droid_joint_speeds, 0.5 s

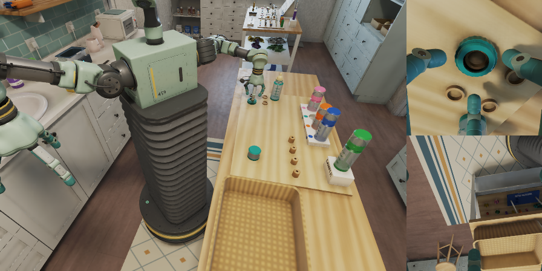R joints 5 117 11 107 -99 119 70, 320 -469 393, 0 0 -100, 0 100 0, 142, tips 0 -82 147, 71 41 147, -71 41 147. L joints 110 137 -115 122 -143 108 142, 79 570 62, 0 0 -100, -99 -14 0, 68, tips 0 42 146, 36 -21 146, -36 -21 147. Torso joints 432. Base. Camera 787 -364 780, -58 45 -68, 61 79 0

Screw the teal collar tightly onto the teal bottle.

[0.00, 0.00, 0.00, 0.00, 0.00, 0.00, 0.00, 0.00, 0.000, 0.000, 0.000, 0.000, 0.000, 0.000, 0.000, 0.000, 0.000, 0.03, 0.01, -0.09, -0.03, -0.02, -0.08, 0.03, 0.52, 0.000, 0.000, 0.000, 0.000, 0.000, 0.000, 0.000, 0.000, 0.000, 0.000, 0.000, 0.000, 0.000]
